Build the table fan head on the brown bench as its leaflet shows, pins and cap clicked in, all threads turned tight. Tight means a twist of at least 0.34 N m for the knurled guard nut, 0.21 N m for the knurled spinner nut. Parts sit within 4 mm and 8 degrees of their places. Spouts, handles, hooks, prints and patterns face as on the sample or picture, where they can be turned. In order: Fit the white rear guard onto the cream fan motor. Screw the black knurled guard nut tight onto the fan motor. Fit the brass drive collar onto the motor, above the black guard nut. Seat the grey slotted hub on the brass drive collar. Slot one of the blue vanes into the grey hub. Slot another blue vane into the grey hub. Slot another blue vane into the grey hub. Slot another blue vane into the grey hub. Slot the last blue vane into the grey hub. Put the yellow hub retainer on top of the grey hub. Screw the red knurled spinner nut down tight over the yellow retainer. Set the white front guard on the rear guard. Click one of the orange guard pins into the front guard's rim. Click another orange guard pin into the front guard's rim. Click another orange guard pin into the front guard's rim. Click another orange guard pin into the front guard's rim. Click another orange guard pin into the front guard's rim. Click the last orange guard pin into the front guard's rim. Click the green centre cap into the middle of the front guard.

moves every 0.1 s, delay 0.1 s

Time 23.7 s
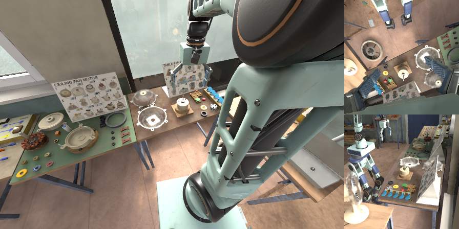C549 R520579365500600500402500482138e525498279

hold
R500497500
R500490500e500491500
R500482500e500482500
R500477500e500478500
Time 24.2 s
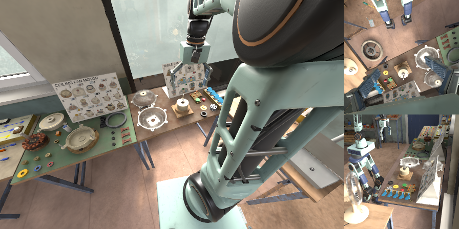C549 R520579365500600500402500482138e525500279

R500476500e500479500
R500477500e500480500
R500481500e500480500
R500488500e500481501
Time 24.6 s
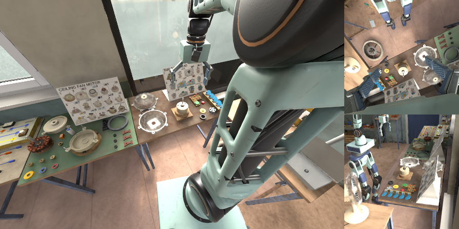C549 R520578365500600500402500482138e525500278

hold
hold
hold
hold
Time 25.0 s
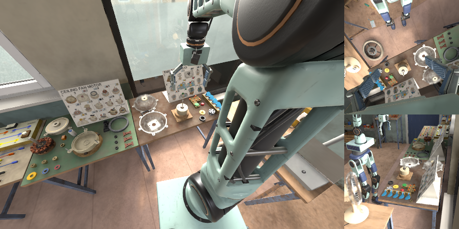C549 R520580365500600500402500482138e525498279

hold
B501499501
B505496503
B510490506
B517484509
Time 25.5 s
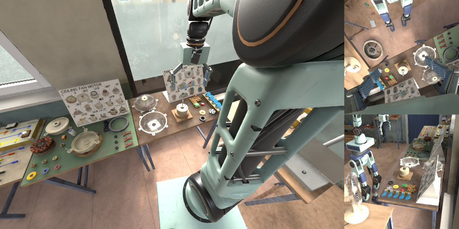C549 R520579365500600500402500482138e526498279

B523479512
B528475515
B532472518
B535469519
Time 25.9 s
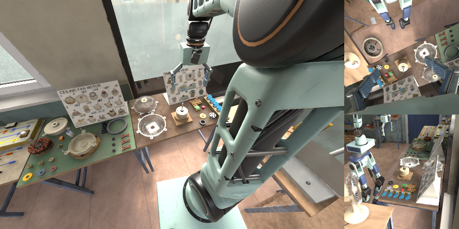C549 R520579365500600500402500482138e526498279

B538466521
B539465521
B539465521
B538467521
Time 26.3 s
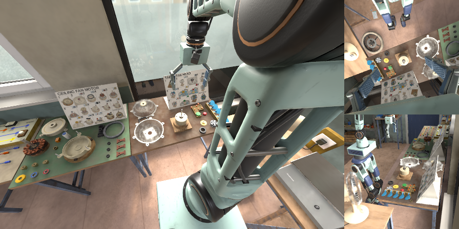C549 R520579365500600500402500482138e525498278

B536468520
B533470519
B529474516
B525478514
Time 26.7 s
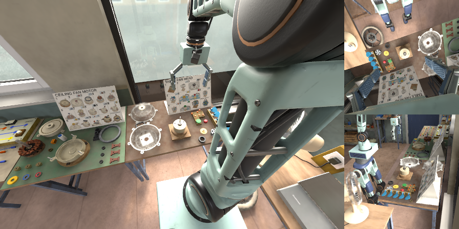C549 R520580365500600500402500482138e525498278

B519483510
B513488507
B507494504
hold
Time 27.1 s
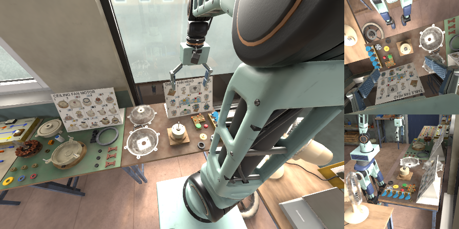C549 R520580365500600500402500482138e525498278

hold
hold
hold
hold
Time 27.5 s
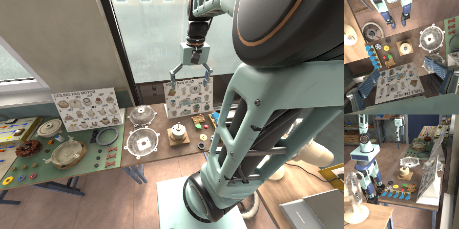C549 R520579365500600500402500482138e525498279

hold
R495510500500499500460
R489521500500498500460
R481535500500497500460
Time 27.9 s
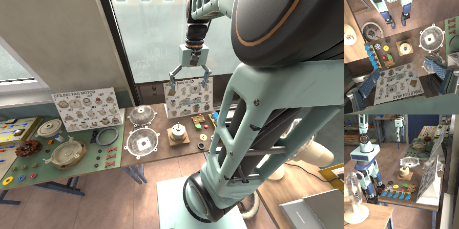C549 R518582365500600500402500481134e525498279

R476546499500496500460
R473553499500495500460
R471554499500495500460
R470555499501495500460
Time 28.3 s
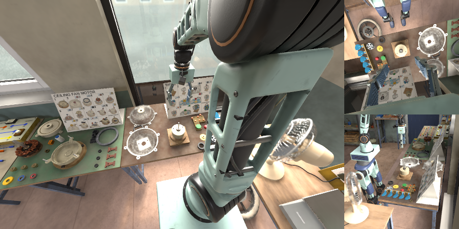C549 R508603365500600499403500474080e521500284

R471555499501495500469
R472554499501495500500
R471555499500495501500
R471555499500495501500
